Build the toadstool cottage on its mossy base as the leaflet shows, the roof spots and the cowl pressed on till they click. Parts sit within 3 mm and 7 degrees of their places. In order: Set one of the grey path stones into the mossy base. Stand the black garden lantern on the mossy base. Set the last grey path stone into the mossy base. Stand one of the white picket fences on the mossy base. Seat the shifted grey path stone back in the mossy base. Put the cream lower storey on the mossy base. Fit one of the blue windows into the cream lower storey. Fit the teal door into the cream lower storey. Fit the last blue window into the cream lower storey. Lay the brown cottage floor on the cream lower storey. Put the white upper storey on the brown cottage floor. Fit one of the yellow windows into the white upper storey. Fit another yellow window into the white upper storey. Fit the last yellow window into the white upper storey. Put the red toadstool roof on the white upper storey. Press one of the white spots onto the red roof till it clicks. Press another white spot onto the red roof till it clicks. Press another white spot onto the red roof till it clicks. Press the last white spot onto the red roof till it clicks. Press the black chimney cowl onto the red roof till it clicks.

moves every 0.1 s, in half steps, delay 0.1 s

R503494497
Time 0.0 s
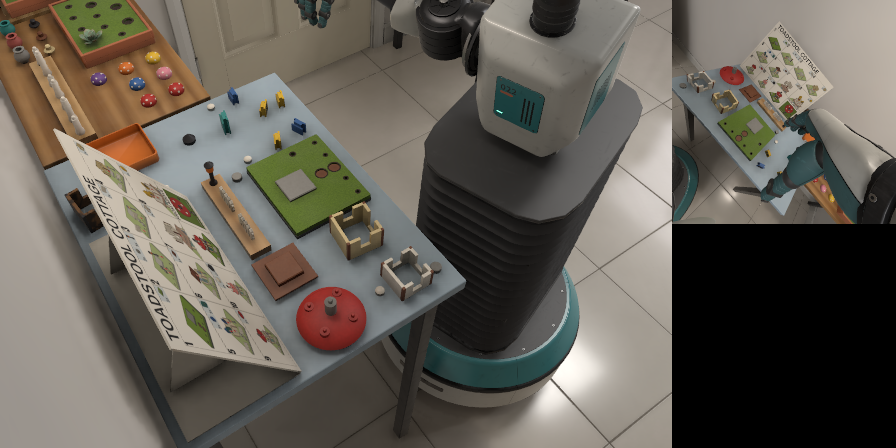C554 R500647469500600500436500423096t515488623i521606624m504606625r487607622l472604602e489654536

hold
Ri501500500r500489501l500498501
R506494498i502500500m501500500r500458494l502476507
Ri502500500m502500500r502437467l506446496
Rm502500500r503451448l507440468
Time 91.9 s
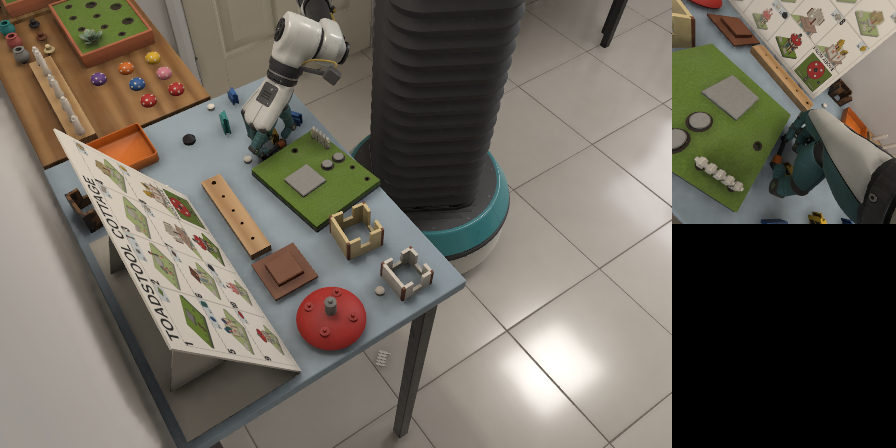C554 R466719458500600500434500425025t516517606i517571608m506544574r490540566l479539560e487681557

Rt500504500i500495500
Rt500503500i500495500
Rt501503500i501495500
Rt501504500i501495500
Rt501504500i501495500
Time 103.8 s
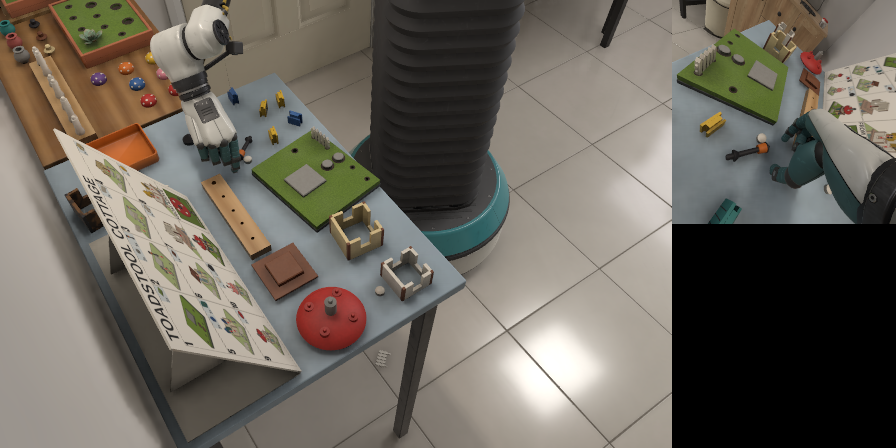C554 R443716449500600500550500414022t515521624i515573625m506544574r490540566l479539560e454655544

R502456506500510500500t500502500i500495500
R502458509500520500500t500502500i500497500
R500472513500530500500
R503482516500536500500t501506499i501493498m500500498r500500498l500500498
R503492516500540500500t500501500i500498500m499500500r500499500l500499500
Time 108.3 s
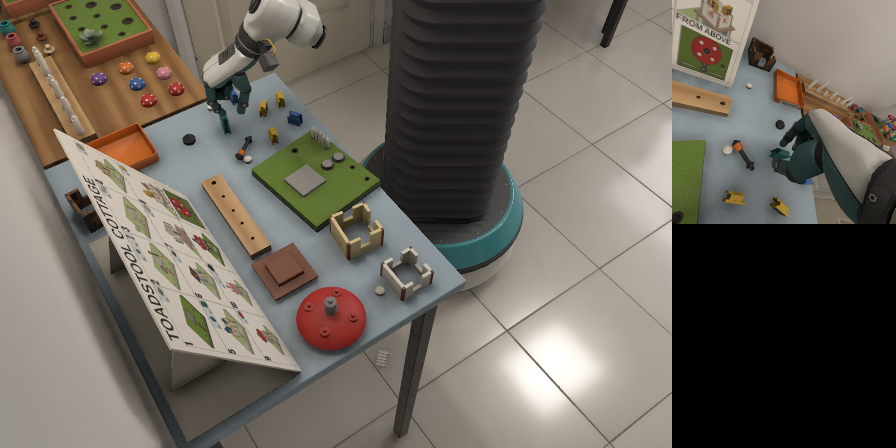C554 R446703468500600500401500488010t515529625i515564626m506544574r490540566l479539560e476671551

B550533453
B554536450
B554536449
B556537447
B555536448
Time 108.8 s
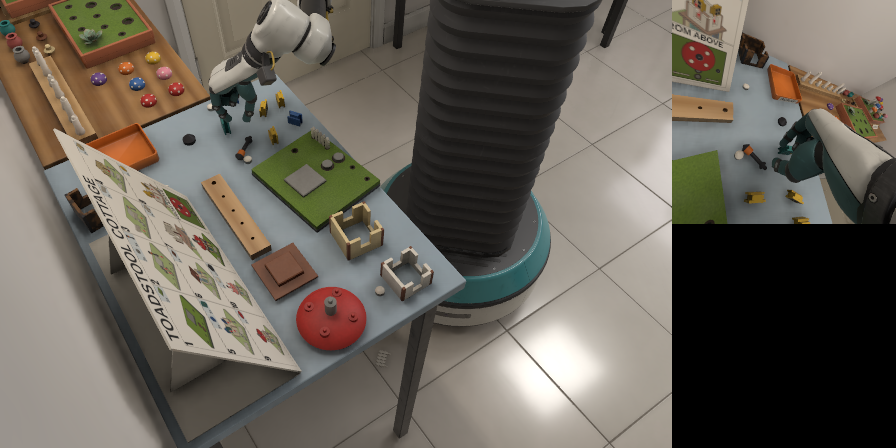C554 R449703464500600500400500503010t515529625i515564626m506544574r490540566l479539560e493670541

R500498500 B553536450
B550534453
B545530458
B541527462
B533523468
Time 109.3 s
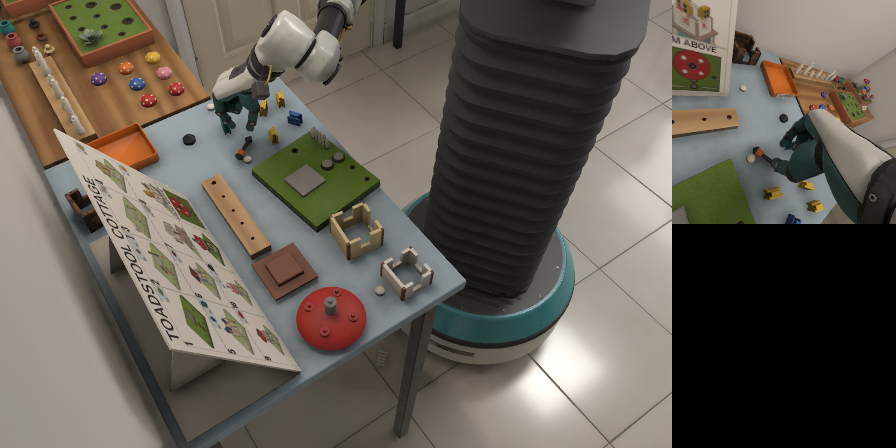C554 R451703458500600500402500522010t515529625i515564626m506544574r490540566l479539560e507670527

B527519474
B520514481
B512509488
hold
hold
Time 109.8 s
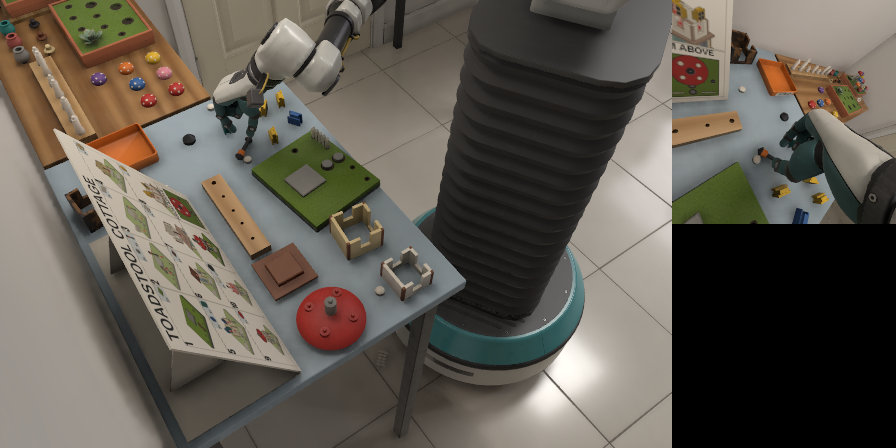C554 R451704456500600500404500529010t515529625i515564626m506544574r490540566l479539560e513670520

hold
hold
hold
R503498497
R499508508500502500500
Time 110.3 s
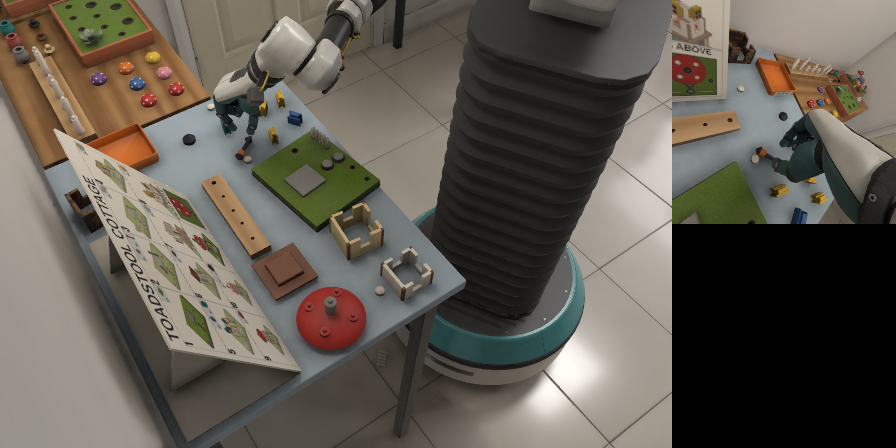C554 R451703456500600500404500529010t515529625i515564626m506544574r490540566l479539560e514670519

R495520519
R495528519
R498528510500502500500
R501518502
hold
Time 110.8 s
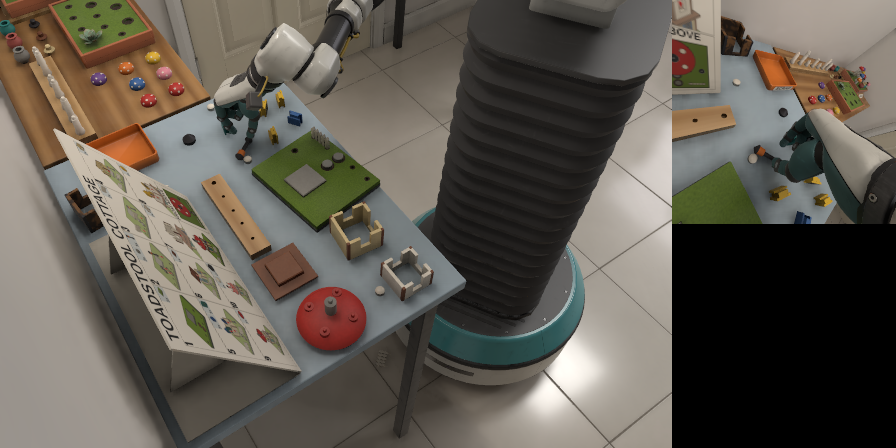C554 R450709459500600500405500531010t515529625i515564626m506544574r490540566l479539560e514669522

hold
hold
R499502498515500496500
R498506494529500491500
R498508488537500488500
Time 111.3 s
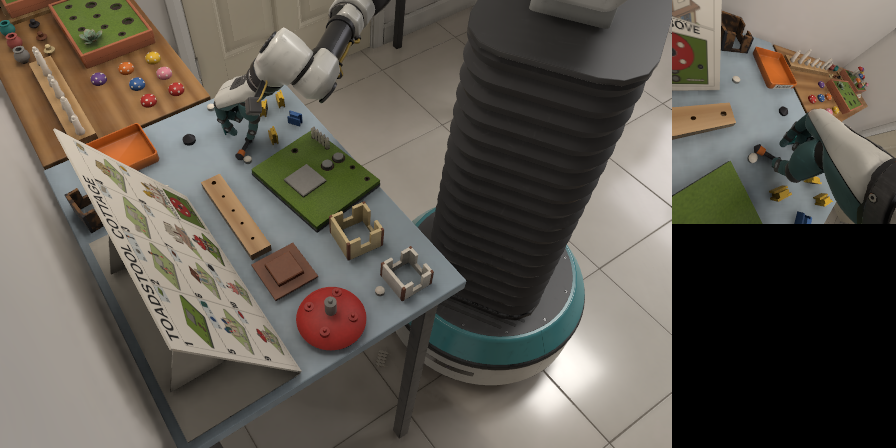C554 R450710460501600503405500531010t515529625i515564626m506544574r490540566l479539560e515671520

R498510488538498486500
R498510491539498488500
R499512493539500488500
R501510494538500489500
R501512494537500488500
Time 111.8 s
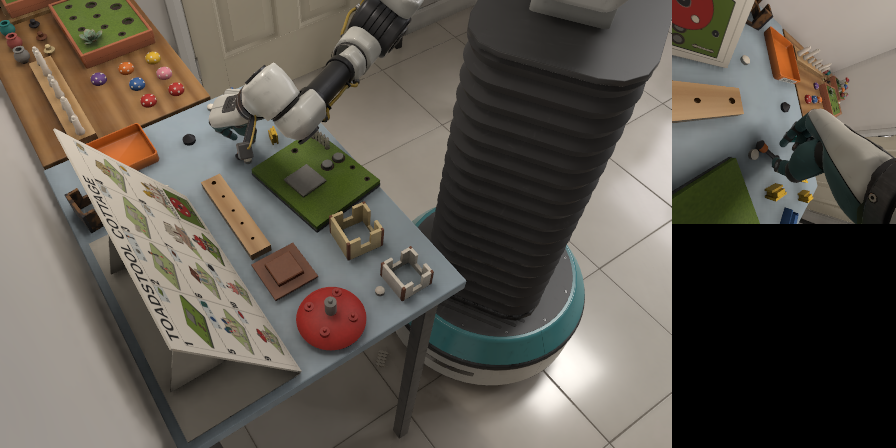C554 R450713459512592536405500531010t515529625i515564626m506544574r490540566l479539560e519677497

R501512494537500488500
R499512493538500489500
R498512494538500489500
R499512496535500489500
R500506497523500494500
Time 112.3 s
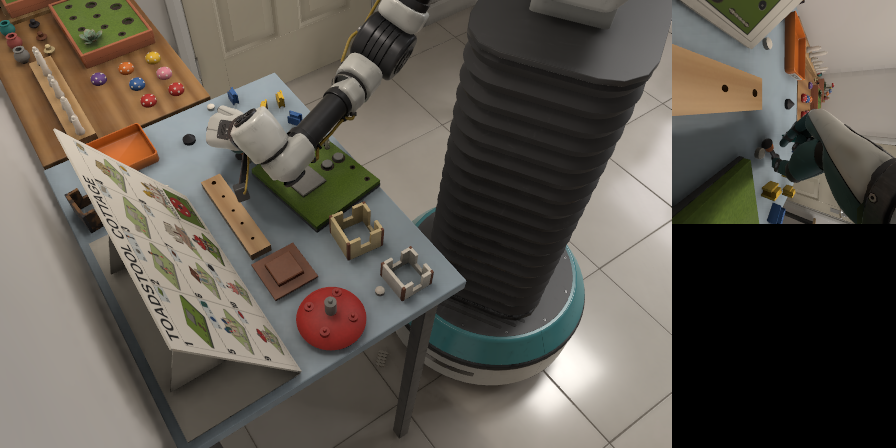C554 R449716458521575563405500531010t515529625i515564626m506544574r490540566l479539560e520676478

hold
hold
hold
R504498502500500500500
hold
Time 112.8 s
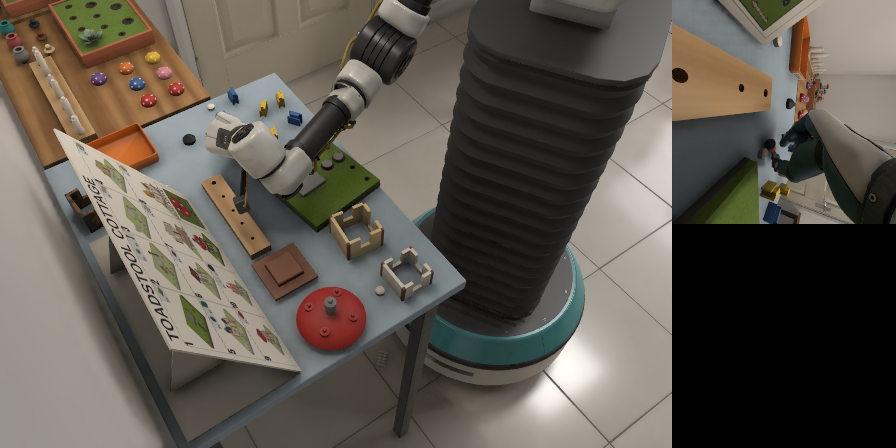C554 R449716458522570568405500531010t515529625i515564626m506544574r490540566l479539560e520674473

R503502500
R504504502
R504508502
R504510502
R501510502
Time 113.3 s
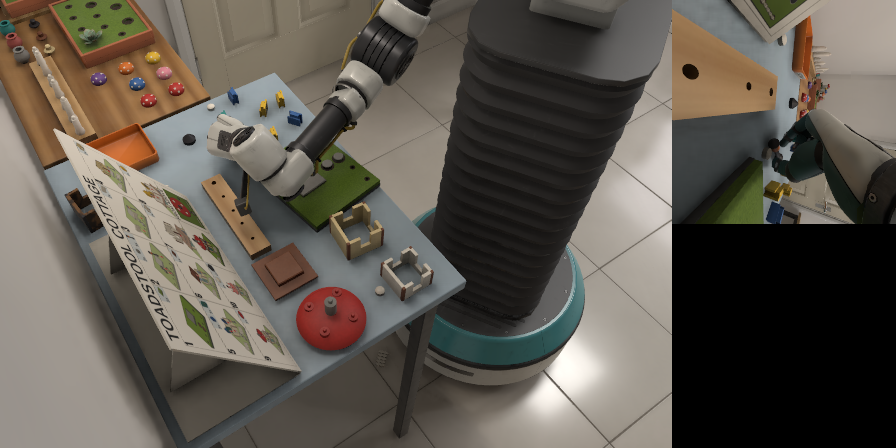C554 R450718459522569569405500531010t515529625i515564626m506544574r490540566l479539560e520674473

R501506502
hold
R503496500
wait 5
Rt501507500i501495500
hold
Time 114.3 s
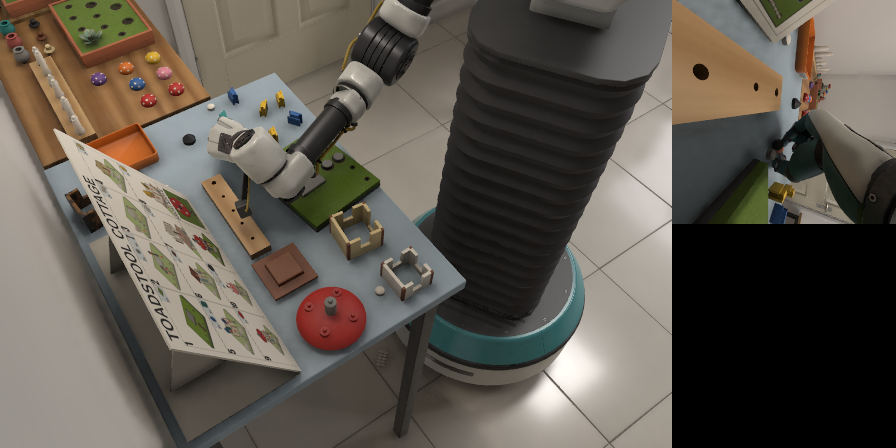C554 R450720459522569568405500531010t515529625i515564625m506544574r490540566l479539560e520674472

Rt500507500i500494500
Rt500506500i501494500
Rt500506500i501494500
Rt500506499i501493499
Rt500504498i501494498
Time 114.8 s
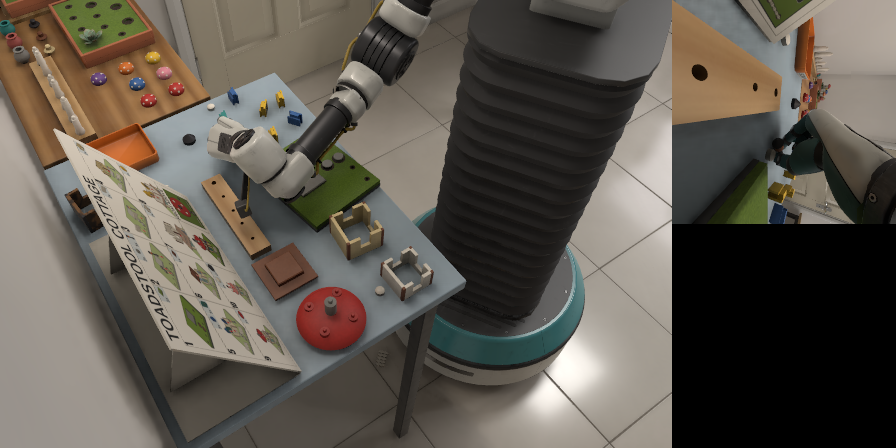C554 R450719459522569569405500531000t515538625i516559627m506544574r490540566l479539560e520674472

Rt501509496i502489496m500500497r500500498l500500498
Rt502512495i503486494r500500497l501500497
Rt502514495i503486494m500500497r500500497
Ri502486495m500500497r500500497l501501497
Rt502513496m500500497r500500497
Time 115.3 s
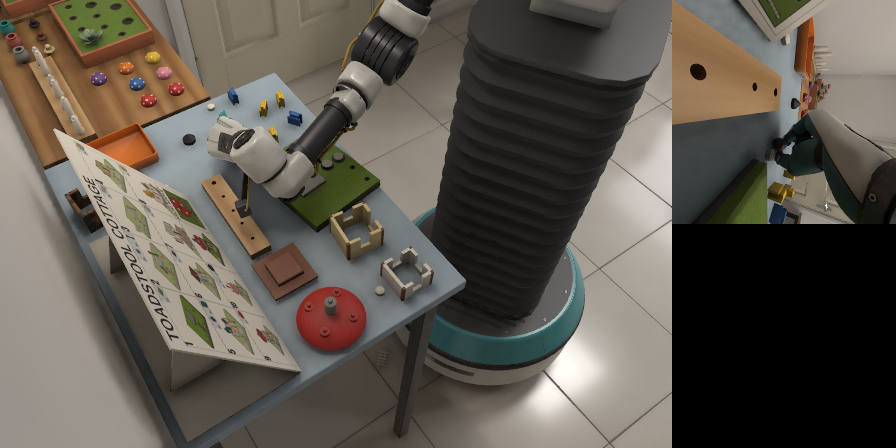C554 R450719459522569569405500531000t515539624i517557626m506544571r490540563l479539557e520674472

Rm500500497r500500497l500500498
Rm500500497r500500497l500500498
hold
Rm500500497r500501497l500501498
hold
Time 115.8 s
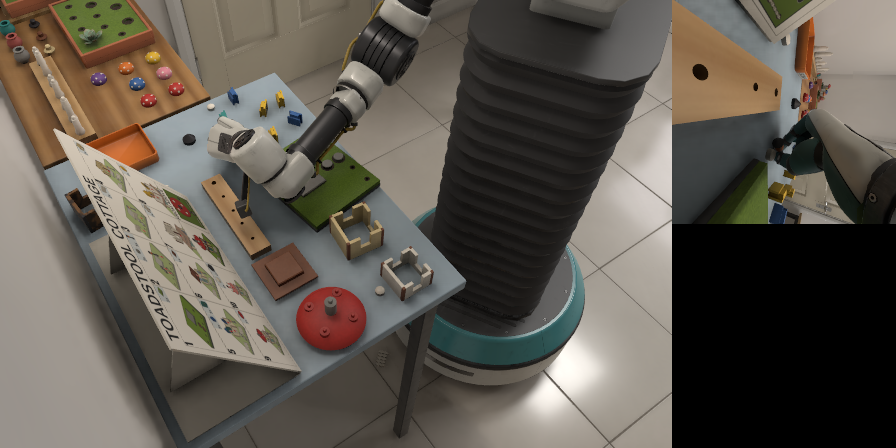C554 R450720459522569569405500531000t515539624i516557626m506544566r490540558l479540553e520674472

Rm500500497l500501498
hold
Rm500501498r500501499l500501499
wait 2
R503492503r499502499
R503484503
R501474502t502511496i502488496
R503468500497500500500t501507497i501492497
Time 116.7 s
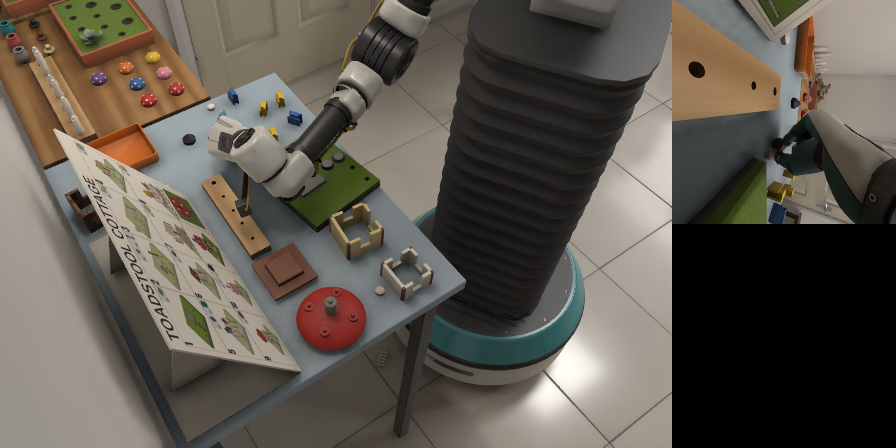C554 R450719459522569568405500531000t515539624i516557626m506545563r490543556l478542551e520674473

R503460500496500501500t501506498i501493498m500500501r500499501l501499501
R503458503490500503500m500499502r500499502
R503458503480498507500l501499502
R502460506471498509500m500499502
R505462506466498510500
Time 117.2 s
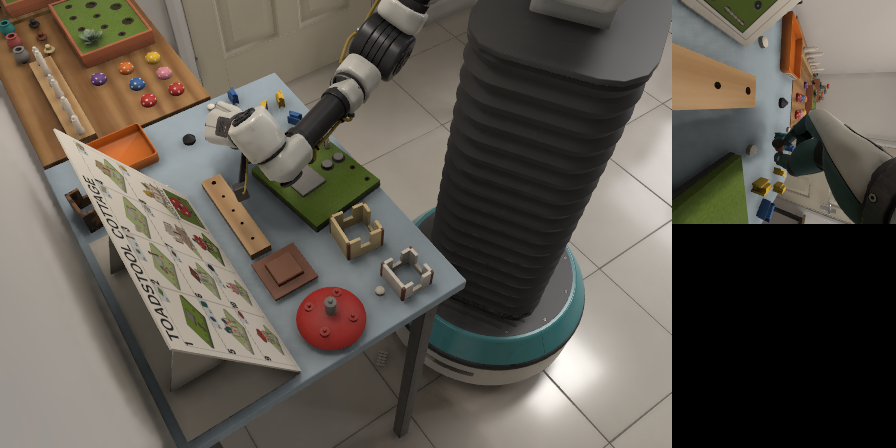C554 R450712459521573565405500531000t515538624i516557626m507544564r490542557l479541552e519675478

R508466506465498511500m500500501r500500501
R517470504465496511500
R521470503465496511500
R528478503465496511500
R533488502465498511500
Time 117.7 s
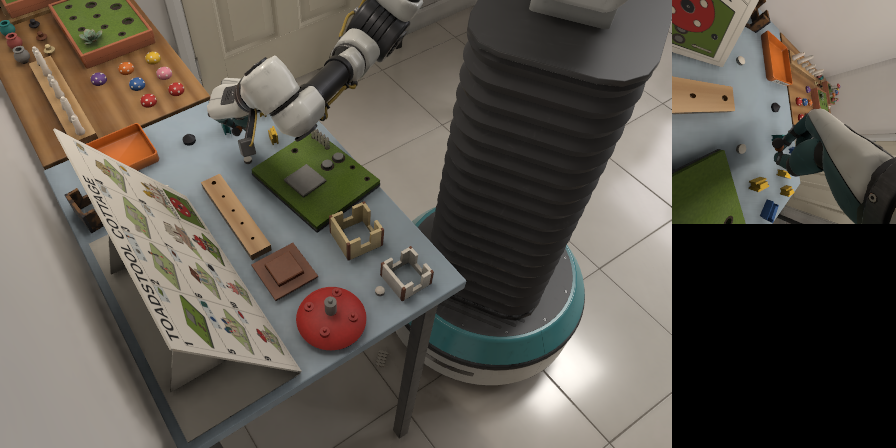C554 R451705459512590542404500528000t515538624i516557626m507544566r490542559l479541553e518677495

R537494501464498509500
R538494499464496509500
R541494500465496508500
R546496498465496508500
R546496498464496507500
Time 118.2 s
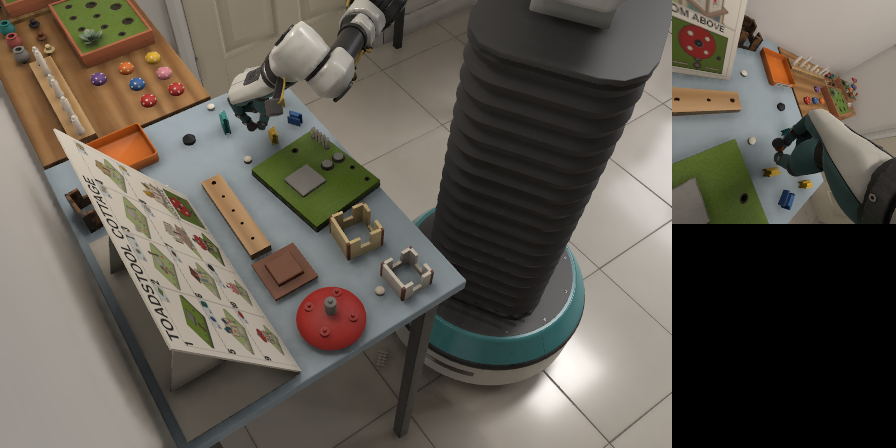C554 R459703458502599511403500524000t515538624i516557626m507544566r490542559l479541553e520675516

R546496498462496508500
R543496498464498509500
R541498497465498508500
R539500496464496507500
R534500497464496507500
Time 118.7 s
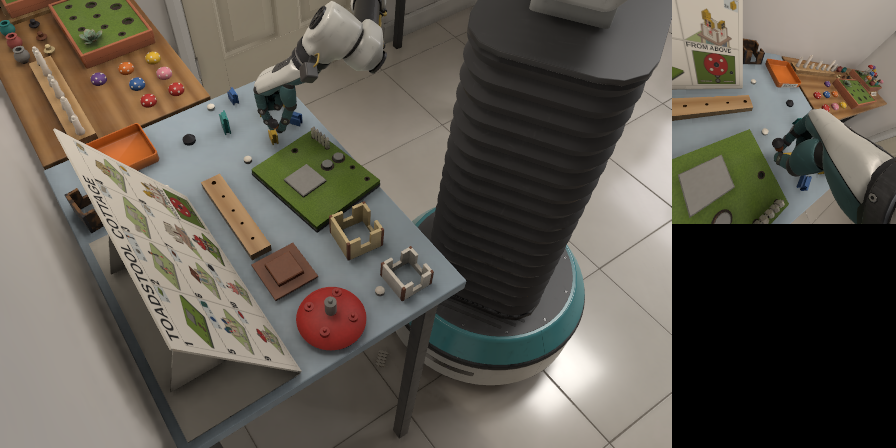C554 R470703457495598481402500522000t515538624i516557626m507544566r490542559l479541553e521666537

R527504498462496508500
R523510499462498508500
R516512500464496507500
R511514501464496507500
R506514501464496507500
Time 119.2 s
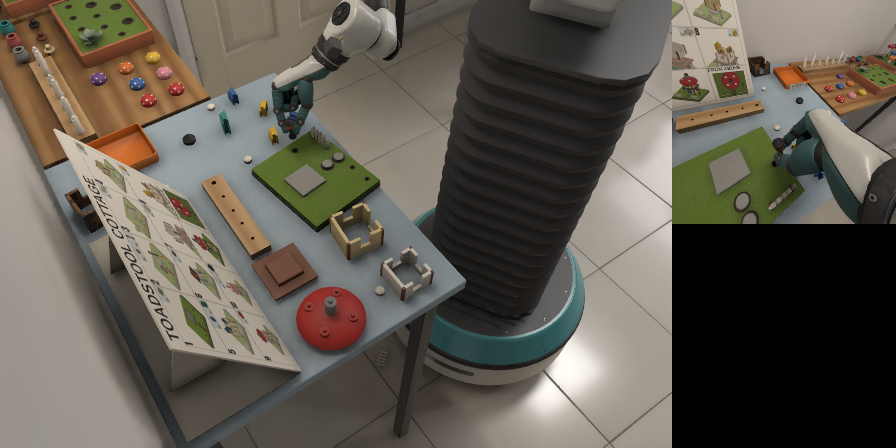C554 R476704456491587452402500519000t515538624i516557626m507544566r490542559l479541553e521652553

R504516502465498505500
R503510500477498504500
hold
hold
hold
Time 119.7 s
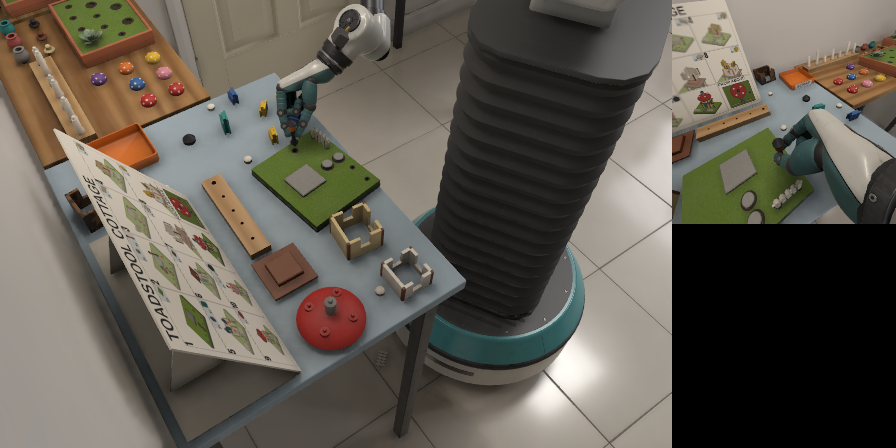C554 R477707456489574434401500516000t515538624i516557626m507544566r490542559l479541553e522646557

R501496494500500500500
hold
R502500493
R499504490
R499508490
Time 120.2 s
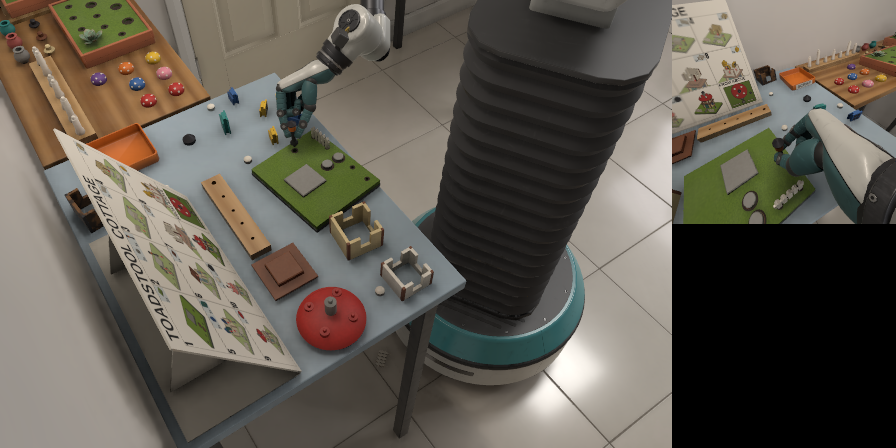C554 R476707456490574434401500516000t515538624i516557626m507544566r490542559l479541553e522646557

R501510494
R502512496
R503512497
R502512496
R500510497
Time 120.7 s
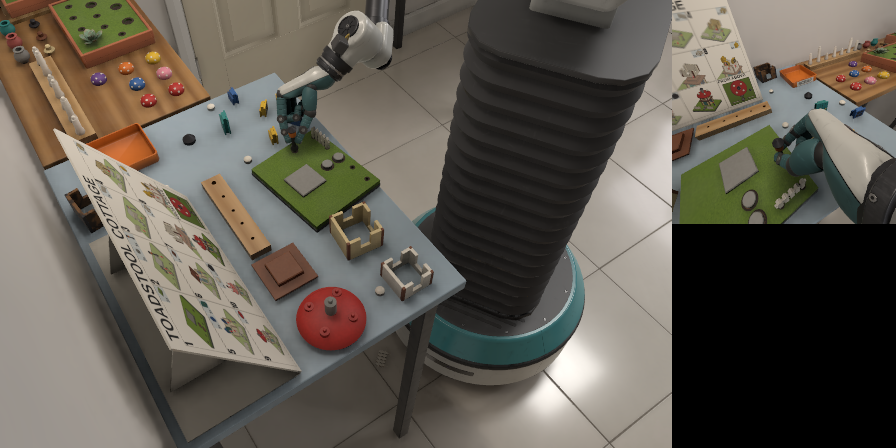C554 R476710455490574434401500516000t515538624i516557626m507544566r490542559l479541553e528652556

R500510497
R502510499
R502506496
R500498497
Rt501508498i501491497m500500499r500500499
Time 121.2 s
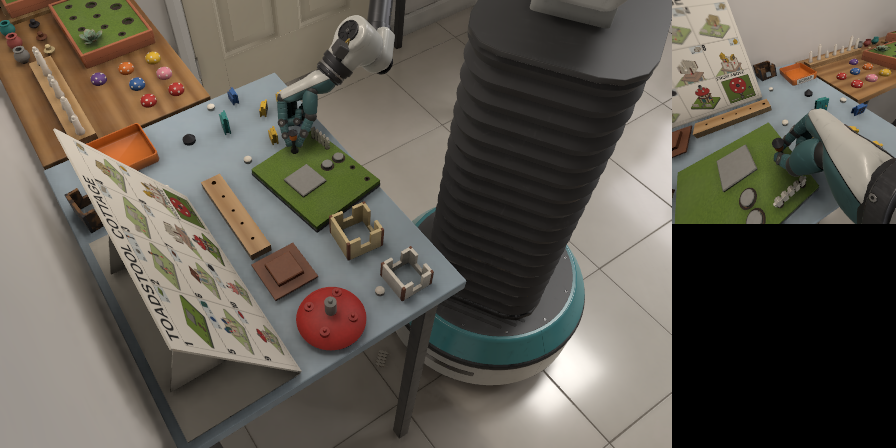C554 R476712455489574434401500516000t515538624i516557626m507544566r490542559l479541553e531655555

R500498497l500500499
Rr500501498
Rm500501499l500501499
hold
Ri501492497
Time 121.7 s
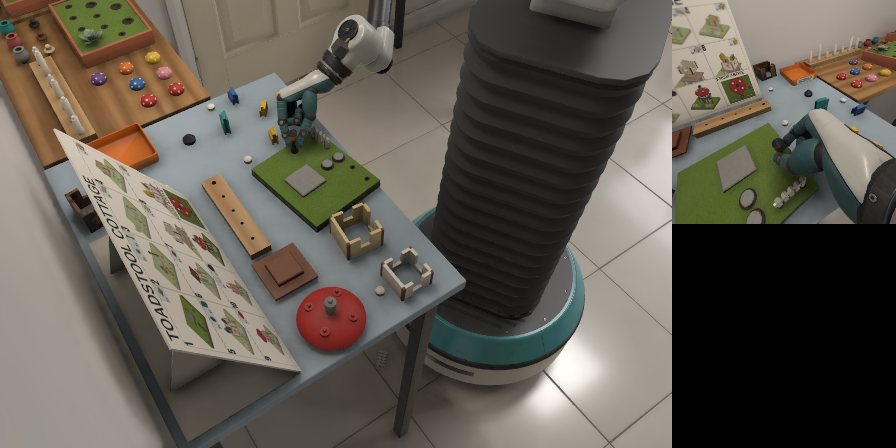C554 R476711455489574434401500516000t515538625i516556626m507545565r490543557l478541552e530655555

Rt501504499i501496499
Rt500499500i500501500m500499500l500499500
Rt500498500i500502500
Rt500496500i499504500
Rt500488499i499511499m500500502r500499502l500500502
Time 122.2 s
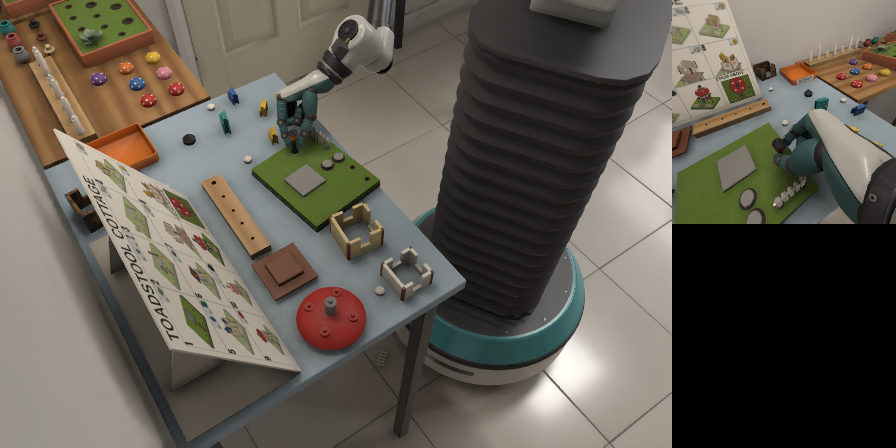C554 R476711455490574434401500516000t515537625i516558626m507544564r490543557l478541552e530655555

R500494497t500480499i499519499r500498504
R502488496500506500500t500484500i500515500m500499507r500499503l501499505
R503478497500514500500i500508500r500497504l501499503
R505468496500522500500t500498500m500500506r500498504l500500503
R506462495501528502500l500500502
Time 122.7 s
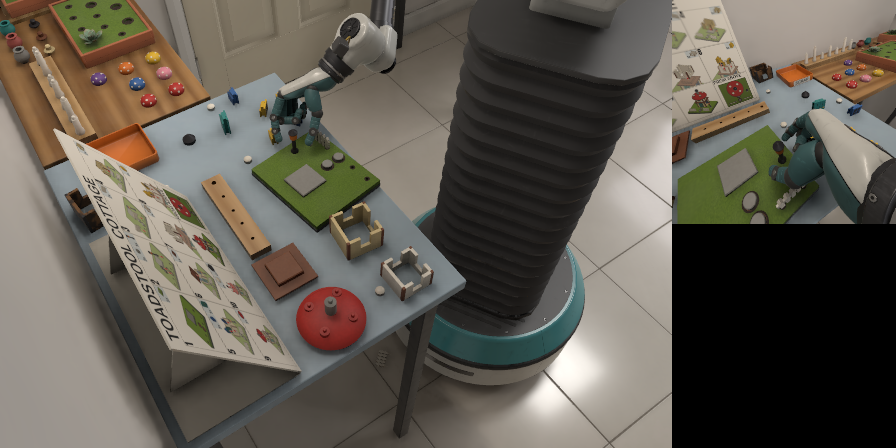C554 R476710455487574434402501520027t515517625i515576625m507543571r490541561l478540556e531655555

R506456495501532502500r500500502
R506454495500534500500
R503452495500532500500r500501501l501500501
R503452495500532500500r500501501
R505452493500528500500r500501501l500499501
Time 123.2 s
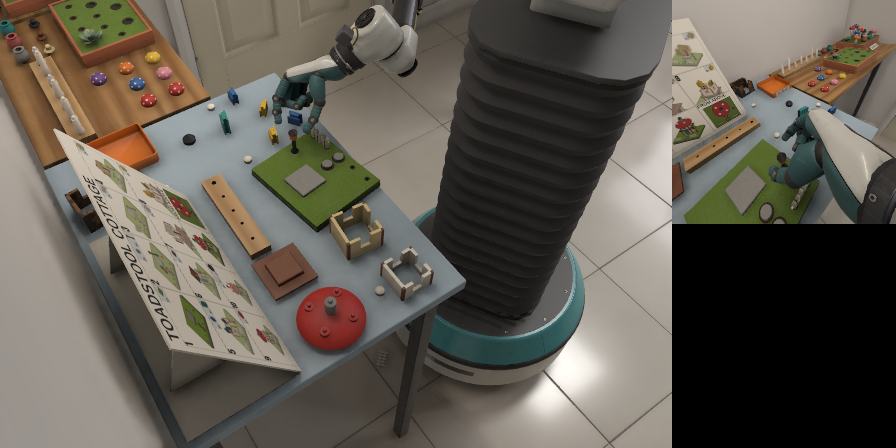C554 R477699455469574440411500546028t515517624i515577625m507544574r490540565l479540559e542667547

R505454493500526500500l500499501
R503466495502518499500m500500501
hold
R502494499
hold
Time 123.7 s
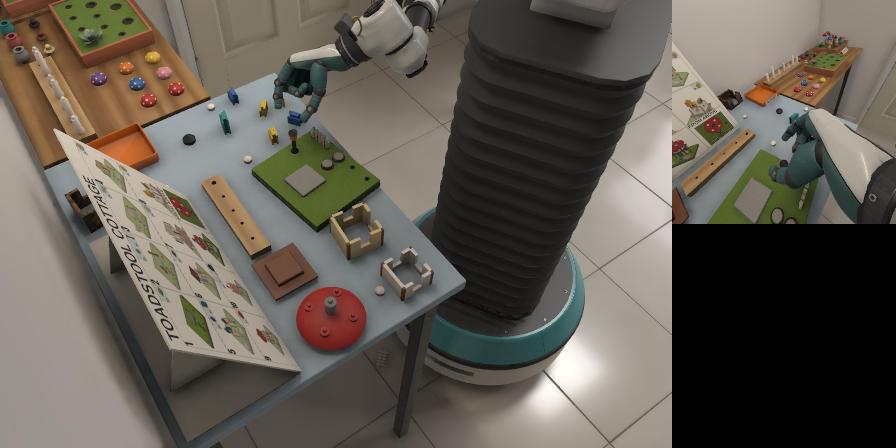C554 R477691455461574446420501559028t515517624i515577625m507544574r490540566l479539560e549677536

hold
hold
B497504501
B491511504
B485518507
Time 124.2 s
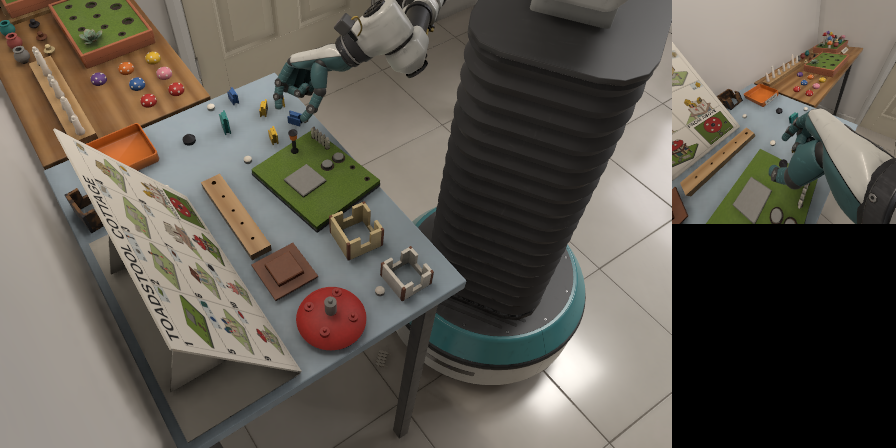C554 R477691455461575446419501559028t515517624i515577625m507544574r490540566l479539560e549677536

R510492499500502503500 B480525509
R508494501 B475531511
B470536513
B467539514
B466542515
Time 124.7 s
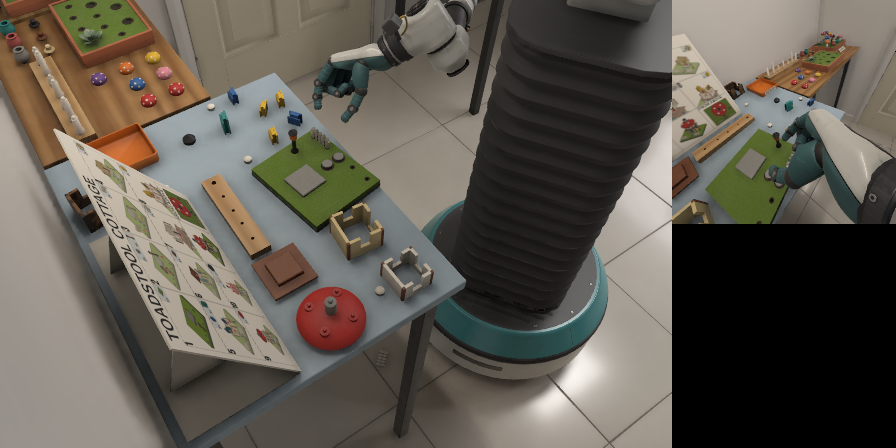C554 R495691454462574445418500557028t515517624i515577625m507544574r490540566l479539560e566678537

B465544516
B464544516
B464544515
B466542515
B468538514
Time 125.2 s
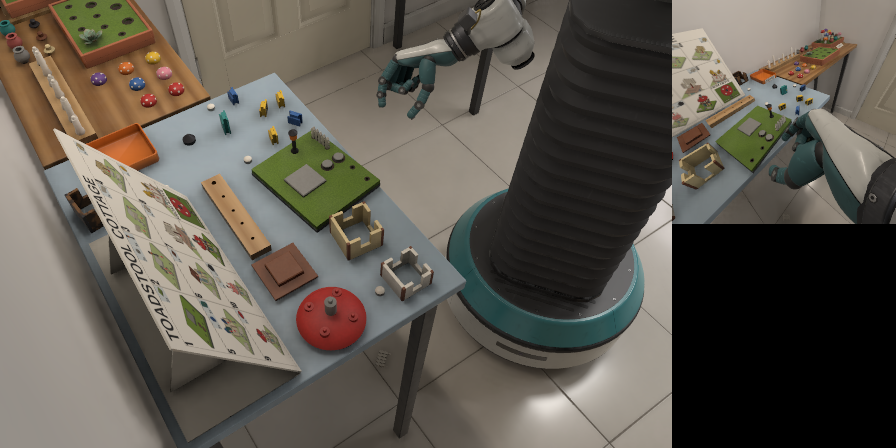C554 R528691455465574443415500552028t515517624i515577625m507544574r490540566l479539560e590677542

B472533512
B477529510
B483522508
B488515505
B493508503
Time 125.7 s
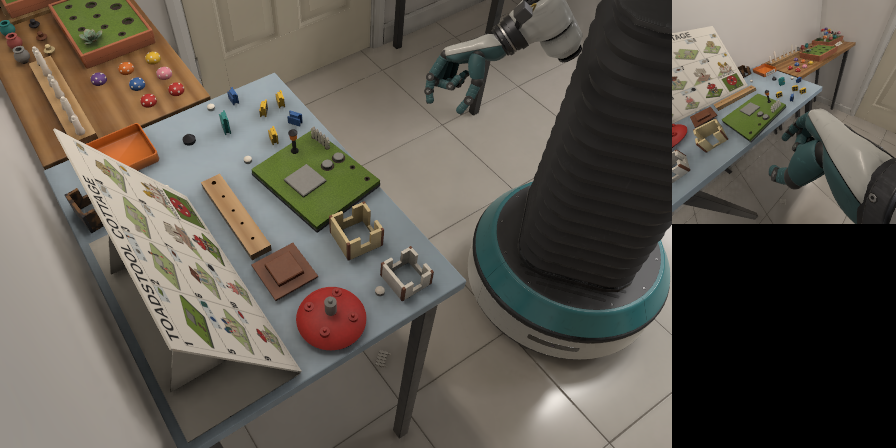C554 R548691457467574441413500549028t515517624i515577625m507544574r490540566l479539560e608677546

hold
hold
hold
hold
hold
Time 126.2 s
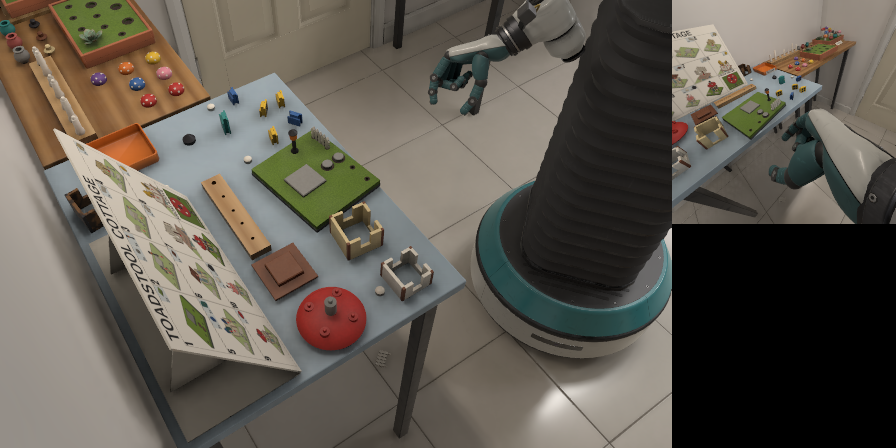C554 R549691457468574441413500548028t515517624i515577625m507544574r490540566l479539560e610677546

R503504497505492503500
R499514496509484505500
R497528497515474506500
R502534499519470507500
R504538502524466506500
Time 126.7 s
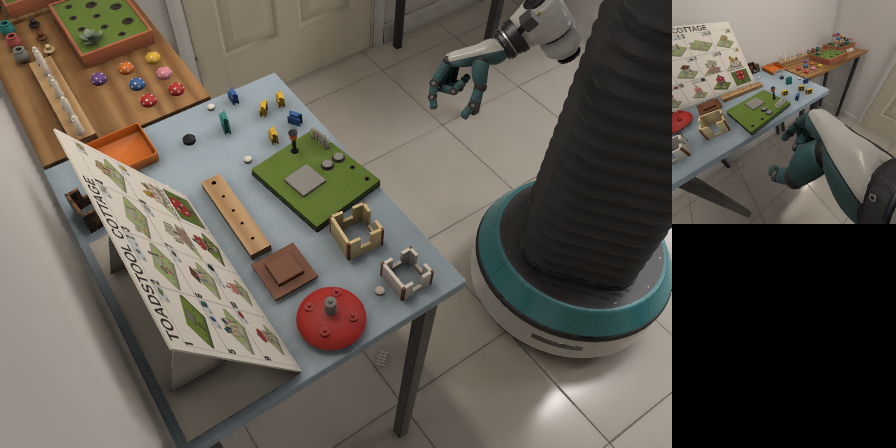C554 R549695457472577443408494538028t515517624i515577625m507544574r490540566l479539560e608675550

R507540502524466506500
R508542504524464504500
R509542505523466502500
R512542508524466501500
R513542510525466502500
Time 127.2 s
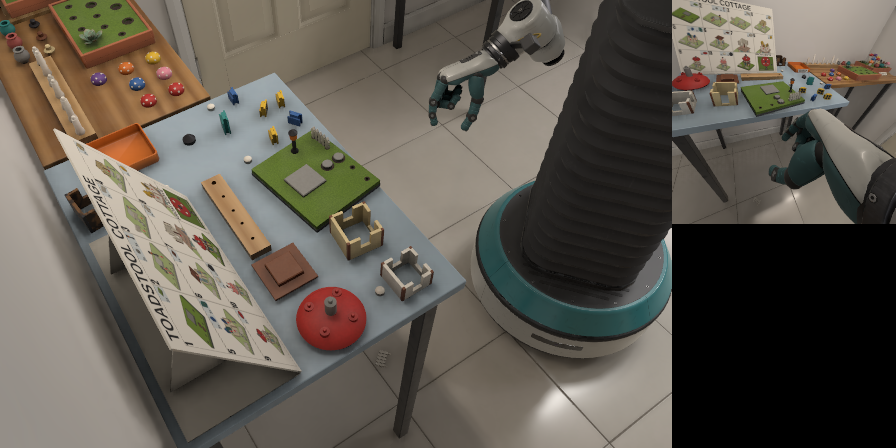C554 R551706459484587453401486508028t515517624i515577625m507544574r490540566l479539560e604669557

R516544513525466502500
R514542514524468504500
R514542517524468501500
R513542518524468501500
R514542520524466501500
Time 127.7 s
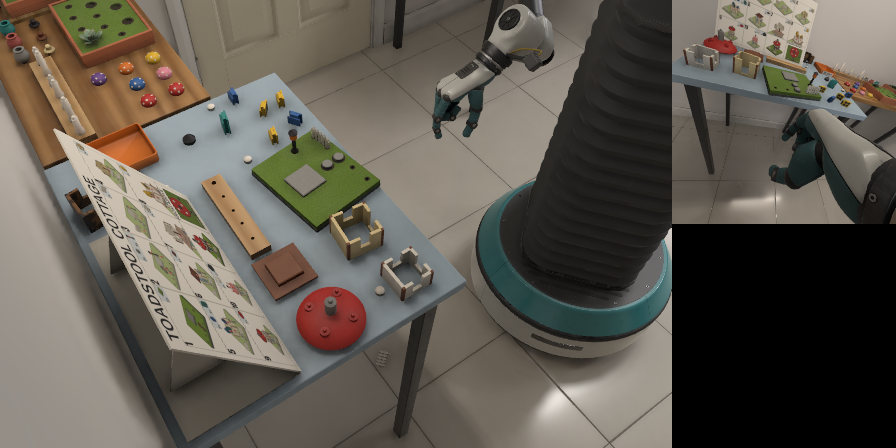C554 R555717463493595469404486478028t515517624i515577625m507544574r490540566l479539560e602665561

R514542520525466502500
R514542523525466502500
R515542524525468502500
R512542527524466501500
R510540525523466502500
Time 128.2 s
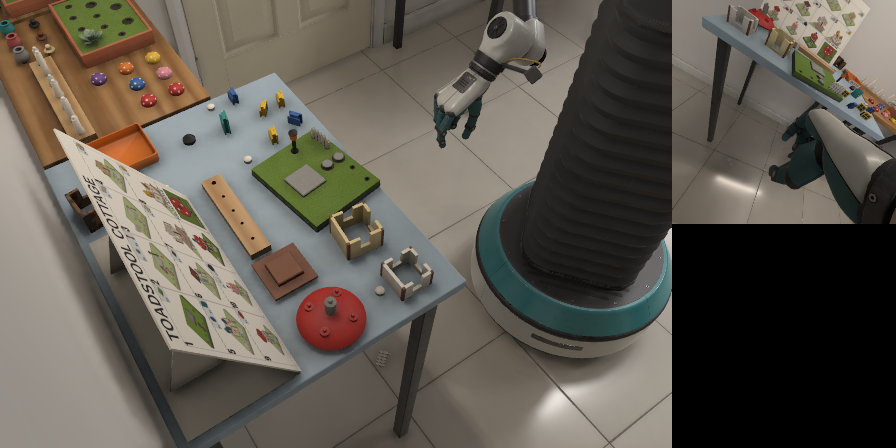C554 R558728470497599488414492449028t515517624i515577625m507544574r490540566l479539560e601662563

R509542526524466504500
R512540527524466504500
R510540528524466504500
R509540529521466503500
R506542529521464503500
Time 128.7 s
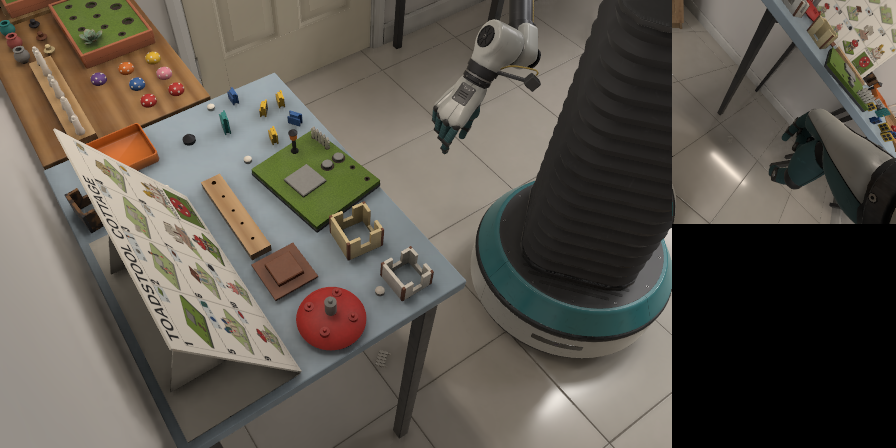C554 R560739478496600507432502426028t515517624i515577625m507544574r490540566l479539560e601661564

R506540529521464503500
R505538527522464505500
R505540527521464506500
R503540526519464505500
R502542527519464505500
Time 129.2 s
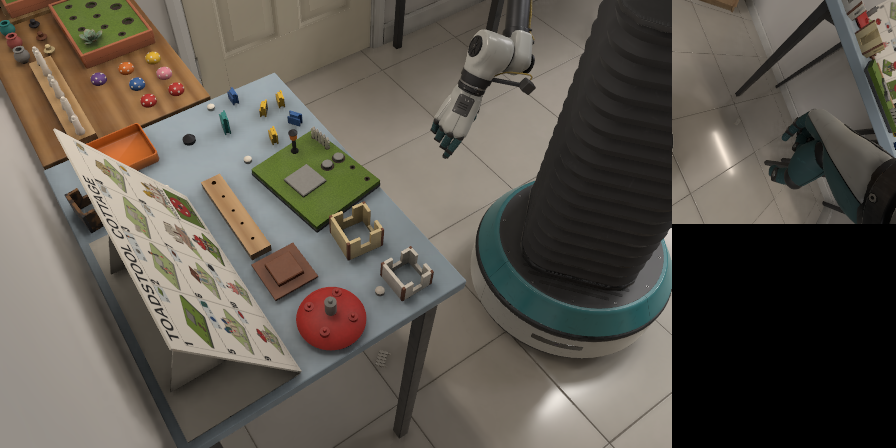C554 R560749486487597521457514411028t515517624i515577625m507544574r490540566l479539560e603663564

R500540526519464505500
R500542528519464505500
R500542528519464505500
R499544527518462506500
R499544524517462504500
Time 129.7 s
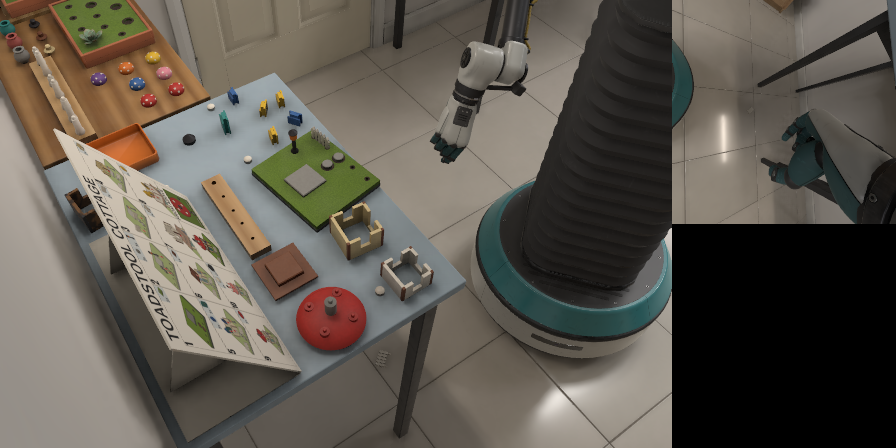C554 R560760493475592531484528405028t515517624i515577625m507544574r490540566l479539560e605666561

R500544526517462504500
R499544524517464504500
R500544526517462504500
R498544525517462504500
R498544525517462504500
